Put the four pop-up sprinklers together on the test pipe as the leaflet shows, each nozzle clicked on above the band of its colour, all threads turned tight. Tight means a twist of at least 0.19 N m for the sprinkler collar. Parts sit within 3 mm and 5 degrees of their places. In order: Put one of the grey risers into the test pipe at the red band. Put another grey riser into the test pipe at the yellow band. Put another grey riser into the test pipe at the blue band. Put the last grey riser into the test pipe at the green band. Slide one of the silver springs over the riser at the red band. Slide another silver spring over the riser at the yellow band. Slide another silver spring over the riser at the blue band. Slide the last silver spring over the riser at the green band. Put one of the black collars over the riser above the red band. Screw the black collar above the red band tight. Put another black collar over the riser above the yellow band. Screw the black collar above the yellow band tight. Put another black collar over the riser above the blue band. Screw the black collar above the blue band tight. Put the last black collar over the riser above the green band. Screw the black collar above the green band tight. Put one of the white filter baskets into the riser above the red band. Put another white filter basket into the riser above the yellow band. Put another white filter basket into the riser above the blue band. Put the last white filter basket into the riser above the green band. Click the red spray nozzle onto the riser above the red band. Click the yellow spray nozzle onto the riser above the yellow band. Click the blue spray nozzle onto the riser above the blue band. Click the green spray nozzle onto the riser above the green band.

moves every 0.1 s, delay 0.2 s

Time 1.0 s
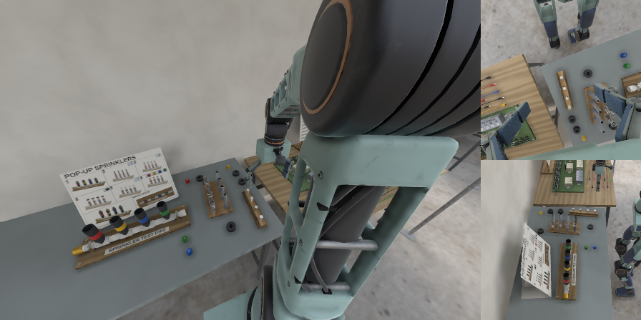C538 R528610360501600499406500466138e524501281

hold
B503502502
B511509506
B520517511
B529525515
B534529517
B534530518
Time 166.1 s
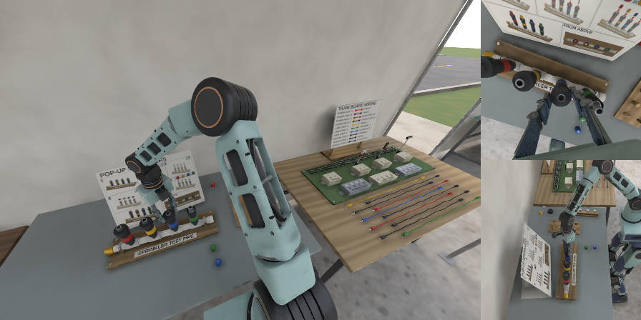C538 R426645348500600500557500582046e494524322

hold
R500502500500523500500
R499502500500545500500
R499502500500552500500
R499502500499555500500
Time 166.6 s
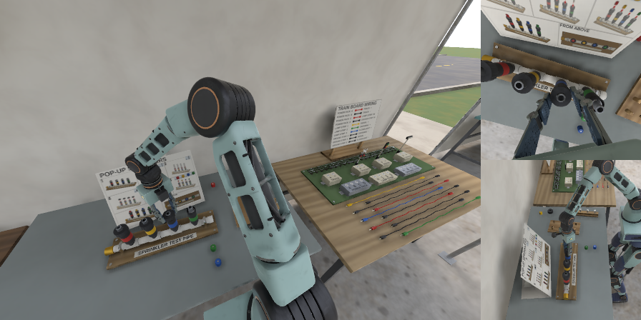C538 R426645348500600500568500573046e492524320

R499502500499555500500
R499502500500555500500
R499502500500555500500
R498502500500555500500
R498502500500554500500
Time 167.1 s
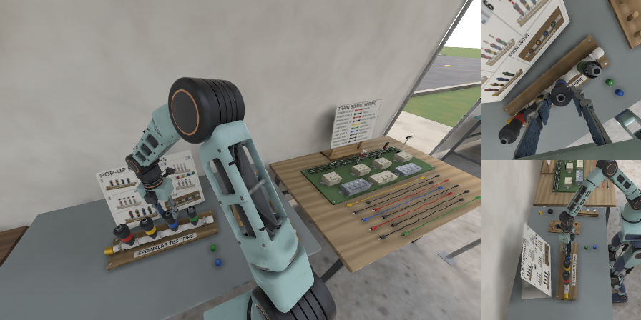C538 R426645349500600500596500472046e486521312

R498502500500555500500
R498502500499555501500
R498502500499554501500
R497502500499554500500e487501486
R497502501499554500500
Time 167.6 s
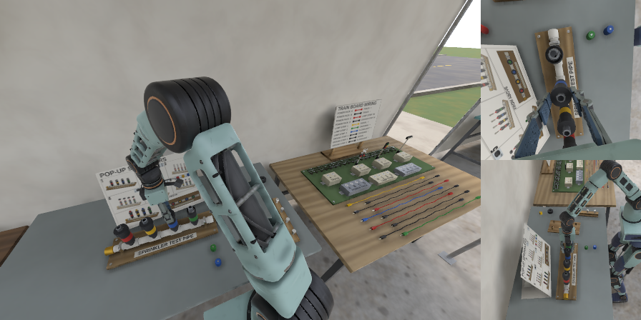C538 R426645348500600500525500403046e481520305

R497502501499554500500
R498502501500554501500
R498502501500554501500
R498502501500555501500
R498502501499555501500
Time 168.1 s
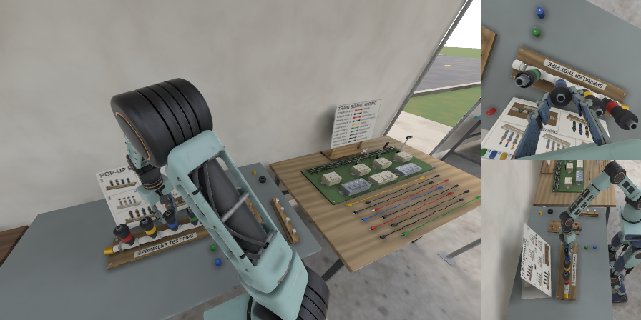C538 R426645348500600500431500428046e475520299

R498502501499554501500
R498502501500554501500
R498502501500554500500e486505486
R498502501500554500500
R498502501500555501500
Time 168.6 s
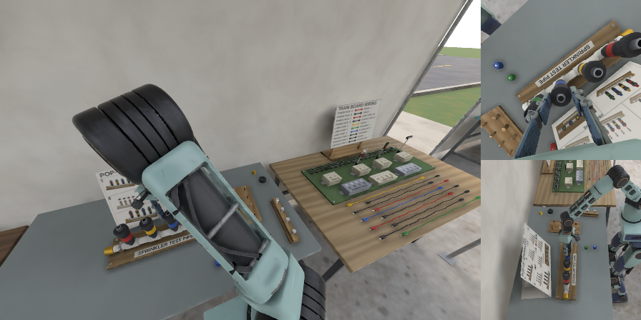C538 R426645348500600500402500522046e469522292

R499502501499555501500
R499502501499554500500
R499502501499555500500
R499502501499554500500e484511486
R499502501499555500500
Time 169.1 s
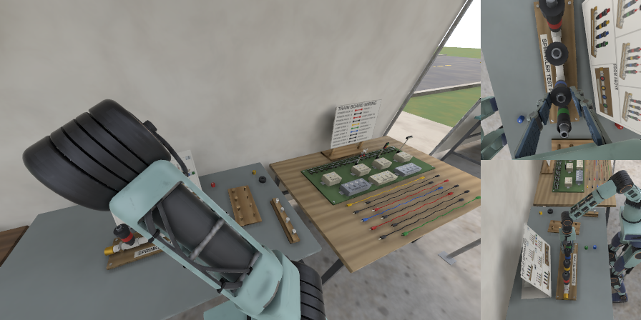C538 R426645348500600500460500591046e465524287

R499502501499554499500
R499502501499555500500
R499502501499550500500
R499502501499532500500
hold
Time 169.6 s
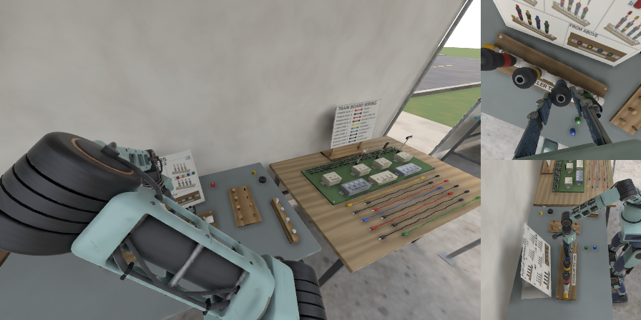C538 R426645348500600501564499577046e456531278

hold
R499502501500501501500
hold
hold
R499502501500500501513
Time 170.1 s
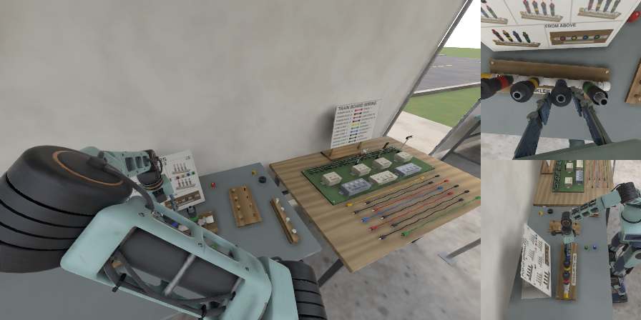C538 R426645348500600501578499563046e455531277

hold
hold
hold
R500500499500496500500
R500500499500477500500
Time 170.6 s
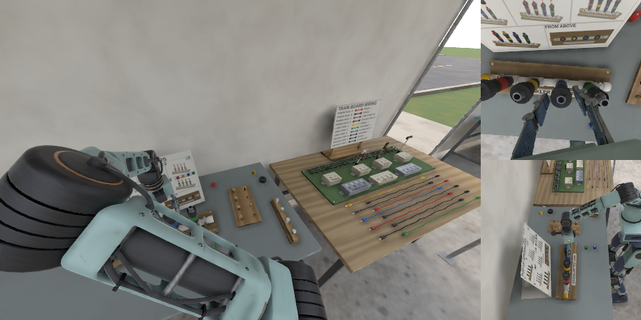C538 R426646348500600501578500563059e456531277

R499500500500457500500
R500499501500448500500
R500499500501447500500
R500499500501447500500
R500500500501446500500
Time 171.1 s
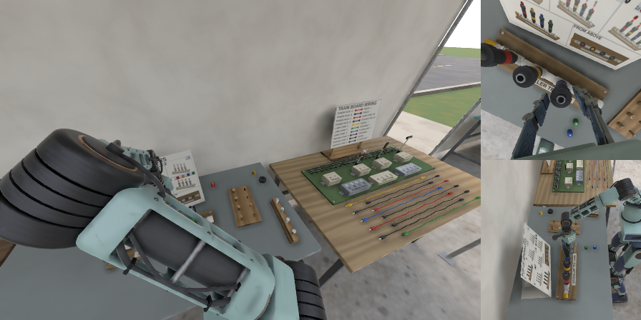C538 R426646348500600500533500594059e459528281

R500500500500447500500
R500500500500447500500e510494511
R500500500500446501500
R500500500500447500500
R500499500501447500500
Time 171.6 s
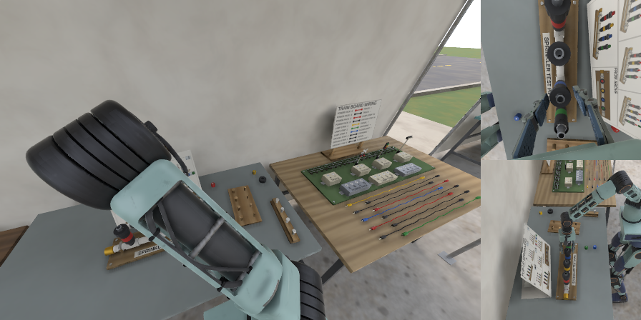C538 R426646348500600500429500570059e467523290

R500500500501447500500
R500500500500447500500
R500500500500447500500
R500500500500447500500
R500500500500447500500
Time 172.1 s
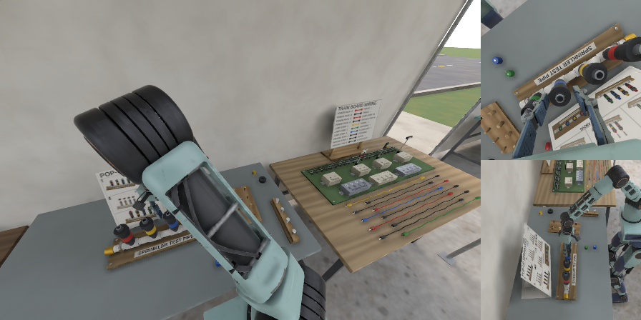C538 R426646348500600500403500475059e473521297

R500499500501447500500
R500499500501447500500e509499508
R500500500500446500500
R500501500500447500500
R500500500500448500500
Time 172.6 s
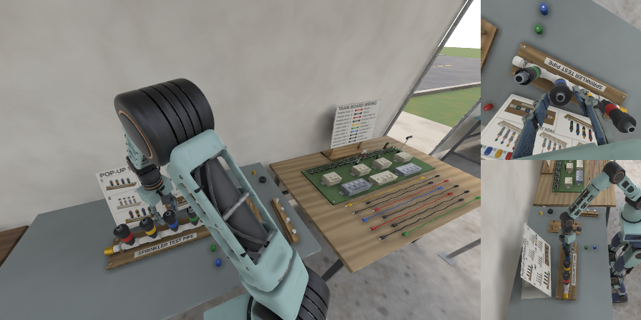C538 R426645348500600501471501404059e478520303

R500500499500447500500
R500500500500446500500
R501500500500447500500
R500500500501447500500
R500500500501447500500e508501510
